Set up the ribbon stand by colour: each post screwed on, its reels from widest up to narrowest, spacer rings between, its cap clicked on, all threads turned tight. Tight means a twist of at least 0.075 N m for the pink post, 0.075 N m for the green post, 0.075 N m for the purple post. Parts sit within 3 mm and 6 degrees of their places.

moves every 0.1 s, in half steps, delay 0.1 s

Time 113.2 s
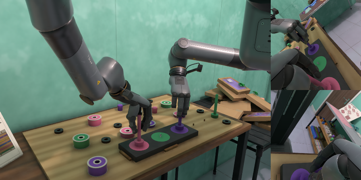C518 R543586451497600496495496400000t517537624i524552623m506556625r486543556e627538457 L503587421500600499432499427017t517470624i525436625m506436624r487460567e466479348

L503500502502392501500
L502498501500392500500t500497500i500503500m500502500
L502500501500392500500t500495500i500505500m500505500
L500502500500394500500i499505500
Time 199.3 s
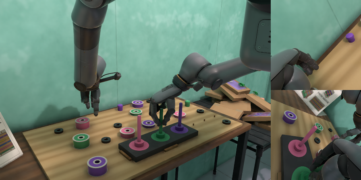C518 R523588437501600500402501518000t518538623i524556624m506553624r486542557e632532463 L457592472500600500543500410066t517495624i527412625m506412625r487460566e482484386

R493498505502618501500e441574399
R493498505502618501500t503530486i499488495m500488494r500501500e424558399
R493500505500618500500e412540405
R493500505500618500500e404522410
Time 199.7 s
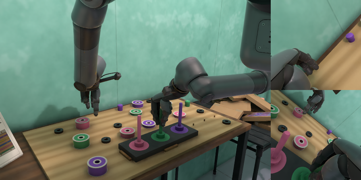C518 R523588437500600500452500588000t517537623i524555624m506553624r486542556e621548442 L457592472500600500543500410066t517495624i527412625m506412625r487460566e482484386

R493500505500608500500t502522491i499491496m500491495e412508417
R493500505501568498500t501507498i500498499m500497499
R494500503501526498500t501499500i500501500m500500499
R495500504500506500500t501499500i500502500m500501500
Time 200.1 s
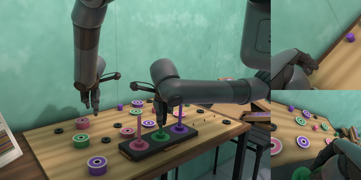C518 R522588437501600500522500597001t516536623i524555624m506554625r486543557e605550425 L457591472500600500543500410066t517495624i527412625m506412625r487460566e482483386

R496500502t501499499i500503500m500501499
R496500500500500500500t501499499i500503500m500502499
Rt501496500i501506501m500508500r500499502
Rt501496500m500509500r500499505
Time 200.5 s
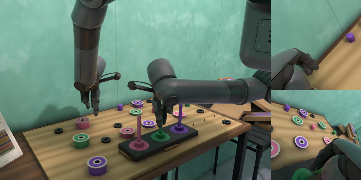C518 R522588438500600500526500597008t516533623i524557624m506556624r486543557e604550425 L457592472500600500543500410066t517495624i527412625m506412625r487460566e482484386

R500500500500488500500t500497500m500508500r500499505 L498498499
R503500499500446500500t500499500i500502500m500503500r500499505 L489498491500498500500
R504500500500404500500t500501500m500499500r500499505e577492583 L475496483500494500500
R505500499498384499500i500501500r500499504 L464496475500490500500
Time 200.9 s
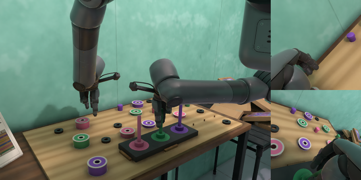C518 R521588438500600500508500600018t517529623i525562625m506565624r487542562e607550429 L455592471500600500543500410066t517495624i527412625m506412625r487460566e482483385

R504498500498382499500r500499503 L458496473500488500500
R503498499500382500500e578444605 L463502476500492500500
R503500499500382500500 L473506482500496500500
R503500499500380500500e543412601 L485504489
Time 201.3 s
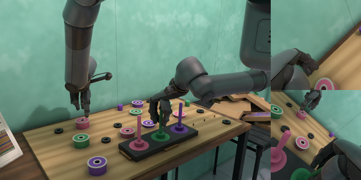C518 R522588437501600501429500570017t517530623i525563625m506563624r487540566e625543451 L447591466500600500549500413066t517495624i527412625m506412625r487460566e479483382

R503498499498382499500
R503498502498388499500
R502498501497394501500
R499498502497408501500e440382567
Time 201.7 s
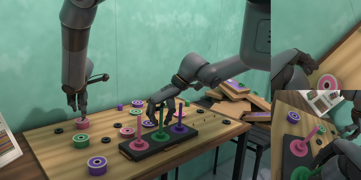C518 R523589437501600501400501490016t517530623i525563625m506563624r487540566e629523471 L446592464500600500550500413066t517495624i527412625m506412625r487460566e479484381

R498498503498424499500
R500498504498432499500
R500500504500434500500t500503500i500496500m500496500e429434515
R500498504501432498500i500495500
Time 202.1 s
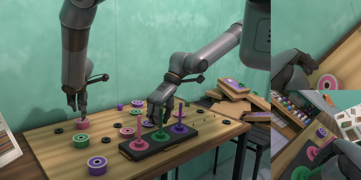C518 R523589438500600501424500435016t517530623i525563625m506563624r487540566e615500482 L445592464500600500550500413066t517495624i527412625m506412625r487460566e479484381

R500498500499428497500t500503500m500496500e460520489
R499498497498424499500t500503500i500500499m500496500
R500500500498408499500t500503500i500500499m500496500
R499498502499400497500t499503500i500501500m500496500
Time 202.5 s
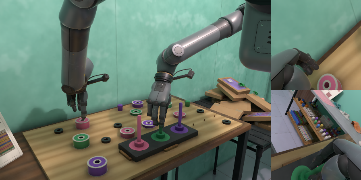C518 R523589438499600501468500405009t517533623i525560625m506558624r487540566e605500480 L446592464500600500550500413066t517495624i527412625m506412625r487460566e479484381

R498498499499434497500t499503500i500501500m500501500
R499498497501476498500t500503500m500501500
Rt500502500
R504500500500500500500t501510497i500495499m500494498r500500499
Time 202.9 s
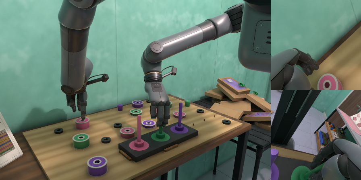C518 R523588438500600500516500401007t517536623i525562624m506557624r487540566e594503476 L445592464500600500550500413066t517495624i527412625m506412625r487460566e479484381

R502500501t503521491i499489497m500488495r500500497
Rt505529486i499485495m500484492
R501500498500506500500i499487495r500500497
R501498498500530500500t503521491i499490497m500489495r500500497
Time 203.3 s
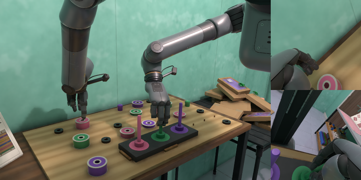C518 R523588438500600500516500401000t517540622i525558624m506555624r487540564e594503476 L445592464500600500550500413066t517495624i527412625m506412625r487460566e479484381

R501498498500556500500t503520491m500490495e545490519
R501498498500570500500t502519492i499491497m500491496r500500497
R501500498502572501500r500500497
R498500499502572501500t503522490i499490495m500489494 L500500500
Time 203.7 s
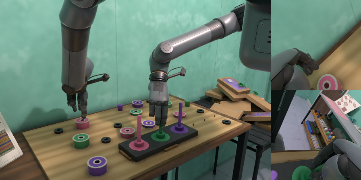C518 R524588438500600500481500402000t517539623i525558624m506554624r487540561e602502479 L446592465500600500550500413066t517495624i527412625m506412625r487460566e479484381

R498500499499572502500t503525488i499488495m500488493r500501498e543480513
R497500501499570502500t504528486i499487494m500487492r500501498
R496500500499566502500i499487495m500487493
R495498497499558502500r500501499
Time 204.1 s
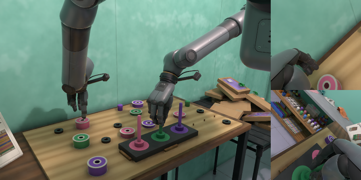C518 R524588438500600501433501426000t517540622i525558624m506554623r487541558e612498482 L446591465500600500550500413066t517495624i527412625m506412625r487460566e479483381

R494498499499548502500
R493498500501534503500
R495498501502522501500
R493498500502516501500m500491495r500501500
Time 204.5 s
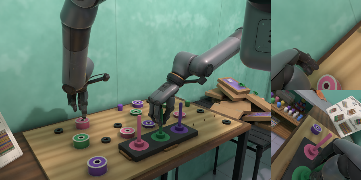C518 R524588438500600500411500454000t516540622i525558624m506552623r487542557e622507480 L446592465500600500550500413066t517495624i527412625m506412625r487460566e479484381

R493498500500514500500
R493498500500514500500
R492498502502514501500
R492498502502514501500
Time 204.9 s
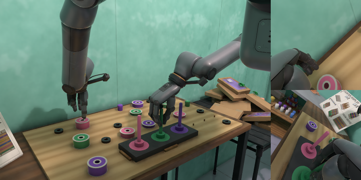C518 R524588437500600500407500464000t515540622i524558624m506551623r486543557e625511478 L446592465500600500550500413066t517495624i527412625m506412625r487460566e479484381

R492498502502514501500
R492498502500516500500
R492498502500516500500
R492498502503514499500
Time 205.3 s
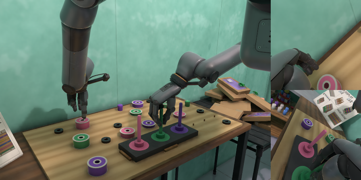C518 R524588437500600500403500474000t515540622i524558624m506551623r486543557e627516475 L446591465500600500550500413066t517495624i527412625m506412625r487460566e479484381

R492498502503516499500
R492498502500526500500
R494498503500536500500
R494498503502542501500
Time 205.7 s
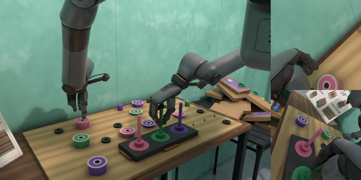C518 R524588437500600500401500488000t514539622i524557623m506552623r486543557e629520472 L446591464500600500550500413066t517495624i527412625m506412625r487460566e479484381

R493498505502542501500
R493498505500532500500
R493498505501522498500t509528486i499488495
R493498505503518499500
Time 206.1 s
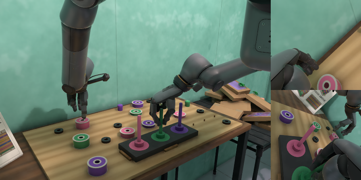C518 R524588437500600500401500515000t513539622i524556623m506552623r486543557e632529466 L446591464500600500550500413066t517495624i527412625m506412625r487460566e479484381

R493498505502516501500
R493498505500514500500
R500500500500496500500t510529486i499489495
hold
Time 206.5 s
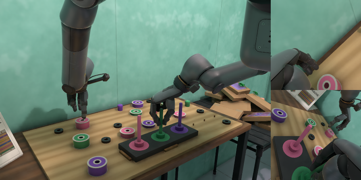C518 R524588437500600500403500526000t513539622i524556623m506552623r486543557e631532463 L446591464500600500550500413066t517495624i527412625m506412625r487460566e479484381

R497500501
hold
hold
R494498503501524498500t511529486
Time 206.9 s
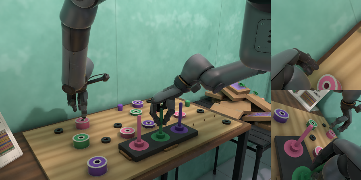C518 R524589437499600500402499522000t513539622i524556623m506553623r486543557e632531464 L446592465500600500550500413066t517495624i527412625m506412625r487460566e479484381

R490498506501546498500
R490496506501554498500e478538462
R492496507501550498500e476532465
R492498507500532500500t507528486m500488493e483520477
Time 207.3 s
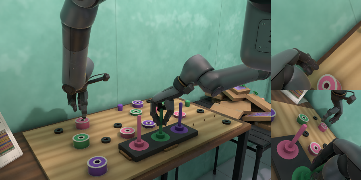C518 R523588436501600500411500546000t514539622i524555623m506553623r486543557e630537458 L446591464500600500550500413066t517495624i527412625m506412625r487460566e479483381

R493498508500514500500
hold
hold
R494496506t507522491i499493497m500491495 L503514506
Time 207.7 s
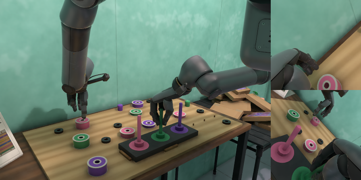C518 R523589437501600500418501558000t512538622i524555623m506553623r486543557e628539455 L446591464500600500550500413066t517495624i527412625m506412625r487460566e479484381

R494494506t502508498i500498499m500497499 L506530510t500497500i500503500m500503500
Rt500499500i500501500m500501500 L507542508t500495500i500505500m500505500
R494492506t500499500i500501500 L501544505t500495500m500505500
R498472503t500500499i500502500m500503500 L501538503t500495500i500505500m500505500
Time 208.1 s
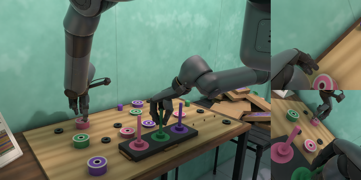C518 R523588437501600500419501558002t511535623i524555623m506553624r486543557e628539455 L447597466500600500550500413062t517493624i527414625m506414625r487460566e480489382

R499448502t501501499i500503500m500503500 L500524500t500496500i500505500m500505500
R500418504t502497499i501507500m500508500r500499501 L499510497t500496500i500505500m500505500
R499402513501502498500t505495500i501508501m500509501r500499505e483484522 L500502500t500496500i500505500m500502500
R499440550501506498500t506495500m500508501r500497507e495480525 Lt500501500i500501500
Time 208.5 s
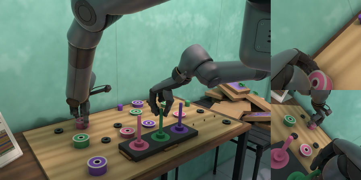C518 R522577437500600500419500558010t511532623i525559623m506557623r486543557e627538457 L447602466500600500550500413052t517489624i527420625m506419625r487460566e482495382

R499492590499510497500t504497501r500498507e514478524 Lt500495500i500502500m500503500
R499512615499514497500i500501501r500499505e519478523 Lt501490499i500504500m500505499r500500497
R499510622500514500500e517476523 Lt501485498i500506499m500506498
R499506622500516500500t500501500 Lr500500497
